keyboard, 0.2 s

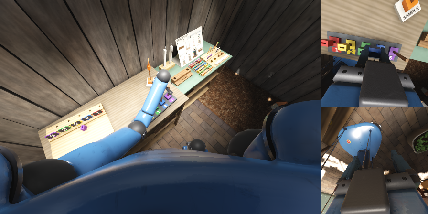R 186 793 82, 0 100 1, 99 0 14, 94. L -39 641 475, -25 94 24, 71 1 70, 34. Base. Camera 1648, 0 88 48, 100 0 0

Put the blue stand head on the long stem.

L> d30 r1 w12 x10
